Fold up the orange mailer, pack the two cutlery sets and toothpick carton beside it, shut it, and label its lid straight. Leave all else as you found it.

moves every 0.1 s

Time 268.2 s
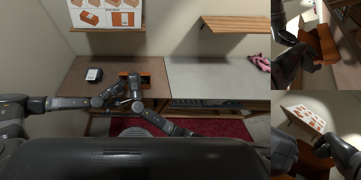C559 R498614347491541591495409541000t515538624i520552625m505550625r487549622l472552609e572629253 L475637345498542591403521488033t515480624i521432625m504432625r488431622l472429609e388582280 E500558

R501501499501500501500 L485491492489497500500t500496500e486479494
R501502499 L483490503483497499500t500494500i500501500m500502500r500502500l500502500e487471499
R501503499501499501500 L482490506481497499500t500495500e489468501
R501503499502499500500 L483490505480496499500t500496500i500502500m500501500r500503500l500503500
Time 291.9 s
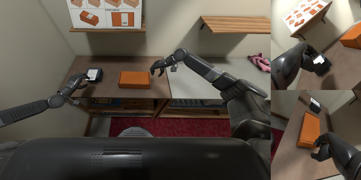C559 R545631362500600500408501539030t516524625i521569625m504569626r487570622l472572610e612581293 L420629344517575563476566428030t515476624i521431626m504431626r488430622l472428609e369564245 E500558

L485508482509484494500
L489515495511485495500
L494522506514487497500e511544502
L498526517516488499500
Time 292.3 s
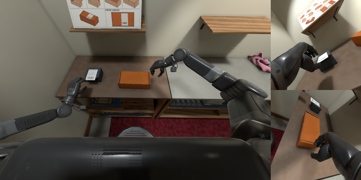C559 R545631362500600500408501539030t516524625i521569625m504569626r487570622l472572610e612581293 L416635343508562578494578438030t515476624i521431626m504431626r488430622l472428609e371572244 E500558

L501528520515488499500
L502518515509492500500
L502506505503497500500
hold
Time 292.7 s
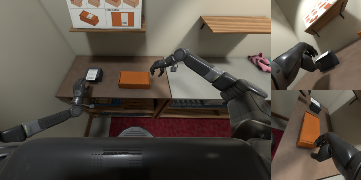C559 R545631362500600500408501539030t516524625i521569625m504569626r487570622l472572610e612581292 L416642348501553585500585447030t515476624i521431626m504431626r488430622l472428609e378588247 E500558

hold
hold
L500503512t500499500i500501500m500501500r500501500l500501500
L500506524t500498500i500502500m500502500r500502500l500502500
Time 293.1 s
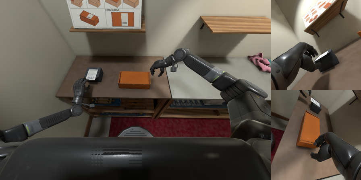C559 R545631362500600500408501539030t516524625i521569625m504569626r487570622l472572610e612581293 L416642352501553585500585447029t515475624i521432626m504431626r488431622l472429609e379589247 E500558

L500505526t500495499i500504499m500502499
L500503520t500498500m500503500r500502500l500502500
L500501517t500497500i500503500m500501500r500502500l500502500
L501500515t501491498i500505499m500502499
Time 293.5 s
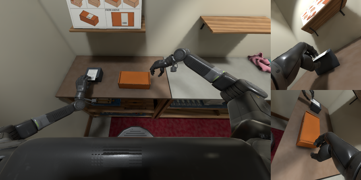C559 R545631362500600500408501539030t516524625i521569625m504569626r487570622l472572610e612581292 L416644360501553585500585447021t515471624i521436625m504434625r488434622l472431609e382594252 E500558

L501499509t500499500i500501500m500501500
Li500498500
L500499499
Lt499500500i500502500m500502500r500503500l500503500
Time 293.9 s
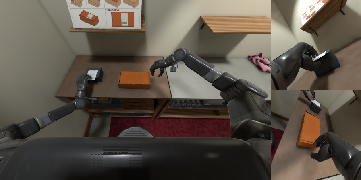C559 R545631362500600500408501539030t516524625i521569625m504569626r487570622l472572610e612581292 L416644362501553585500585447021t515471624i521435625m504435625r488434622l472432609e383595253 E500558

Lt500497500i500504500m500505500r500505500l500506500
Lm500505500r500505500
Lt500497500i500504500m500505500r500505500l501506500
Lt500497500i500504500m500505500r500505500l501506500
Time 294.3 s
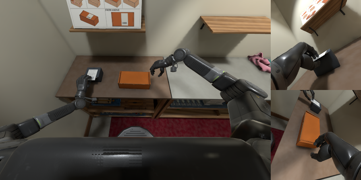C559 R545631362500600500408501539030t516524625i521569625m504569626r487570622l472572610e612581292 L416644362501553585500585447011t515467624i521441625m504441625r488441622l472439609e383595253 E500558

Lt500497500i500504500m500505500r500505500l500506500
Lt500497500i500504500m500505500r500505500l500505500
Lt500497500i500504500m500500499r500505500l500505500
L500500500500501500500t500497500i500505500m500500499r500504500
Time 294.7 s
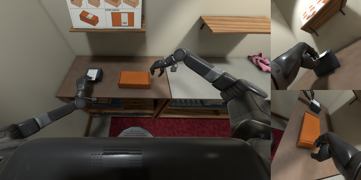C559 R545631362500600500408501539030t516524625i521569625m504569626r487570622l472572610e612581293 L416644362501553585500585447004t515463624i521445626m504443625r488447622l472446610e383595253 E500558

Lt500496501i501500500
Li500499499r500500499
Lt499494500
Lt500494498i499505499m500501500r500502499l500501500
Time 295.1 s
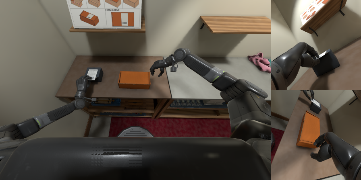C559 R545631362500600500408501539030t516524625i521569625m504569626r487570622l472572610e612581293 L416644362502553585500585447004t515462625i521443625m504443625r487446622l472448609e383595253 E500558

Lt501486494i499510497m500504498
Lt502479490i499514495m500506497r501504498
Lt502478490i499514494m500506497r501504498
Lt502482492m501506497
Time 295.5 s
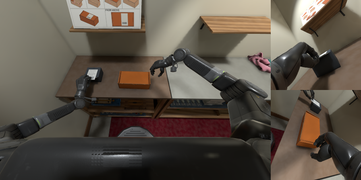C559 R545631362500600500408500539030t516524625i521569625m504569626r487570622l472572610e612581293 L416644362501552585499585448000t515457623i520445625m504444624r488446621l472448609e383595253 E500558

hold
hold
hold
L501501491m500506498
L501501483
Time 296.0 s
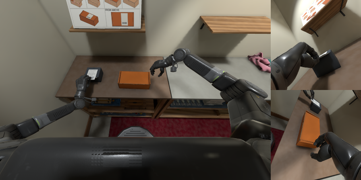C559 R545632362500600500408501539030t516524625i521569625m504569626r487570622l472572610e612581292 L415643361501552585500585448000t515457623i520445625m505444625r488446622l472448609e383594252 E500558

L501501476
L501500471499500500500
L501497470
L501492472
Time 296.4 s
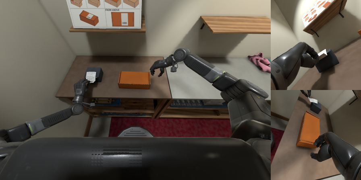C559 R545631362500600500408500539030t516524625i521569625m504569626r487570622l472572610e613581292 L416643351501553585500585447000t515455622i520446625m504445625r488449620l472448609e380591248 E500558

L500482478t502485494i500514494m500506497r500501500
L500474481
L500466484
L501460487
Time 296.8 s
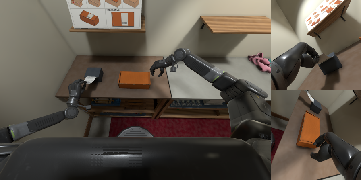C559 R545631362500600500408501539030t516524625i521569625m504569626r487570622l472572610e612581292 L416632343501553585500585447000t516456623i522446625m504445625r488450621l472448609e374581243 E500558

L504455493
L510456499
L523468508501501500500
L536484515502501500500e508521512
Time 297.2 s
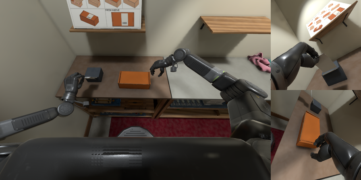C559 R545631362500600500408501539030t516524625i521569625m504569626r487570622l472572610e612581293 L422617345502553585499585447000t516456623i522446625m504445625r488450621l472448609e371572243 E500558

L546494519503501500500
L550497520503501500500
L552498520503502500500
L552499520503502500500
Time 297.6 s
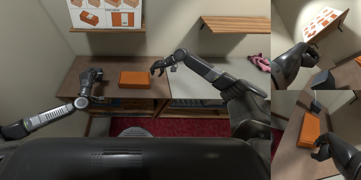C559 R545632362501600500408501539030t516524625i521569625m504569626r487570622l472572610e612581292 L442616353503549587499587451000t515456623i522447625m504445625r488450621l472448609e379589251 E500558

L552499517504501500500
L552500514504501500500
L553500510504501500500
L553500506504500500500t503485494i498513495m500507496e538529522
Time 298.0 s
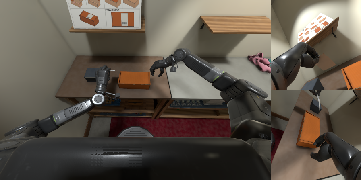C559 R545632362501600500408501539030t516524625i521569625m504569626r487570622l472572610e612581292 L464616358504545589498590456000t515456623i522447625m504445625r488450621l472448609e394605259 E500558

L554500504504500500500
L554501504504500500500
L554501503504500499500
L554501503504500499500
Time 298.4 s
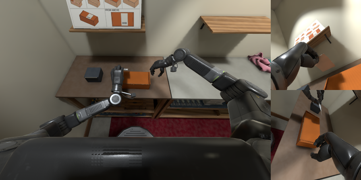C559 R545632362500600500408501539030t516524625i521569625m504569626r487570622l472572610e612581292 L486617360504539592499592461000t515457623i520447625m504446624r488450621l472448609e412616267 E500558

L554501503505501500500
L552503502504501500500e546510515
L543509500503500500500e539507511
L531514498e530506506
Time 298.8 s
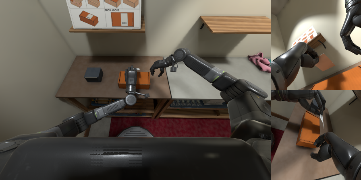C559 R545632362500600500408500539030t516524625i521569625m504569626r487570622l472572610e612581292 L506620361504534594498594466000t515457623i520447625m504446624r488450621l472448609e430621272 E500558

L517512497
hold
hold
hold
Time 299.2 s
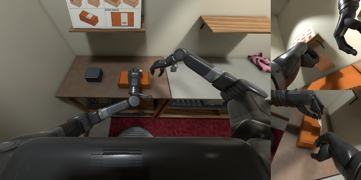C559 R545631362500600500408500539030t516524625i521569625m504569626r487570622l472572610e612581292 L509621361504534594499594466000t515457623i520447625m504446624r488450621l472448609e435622273 E500558

hold
hold
hold
L498499500
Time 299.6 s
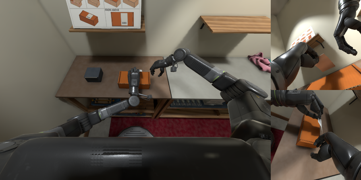C559 R545631362500600500408500539030t516524625i521569625m504569626r487570622l472572610e612581292 L509622361504534594498594466000t515457623i520447625m504446624r488450621l472448609e435622273 E500558

hold
hold
hold
L499510496
L500521493
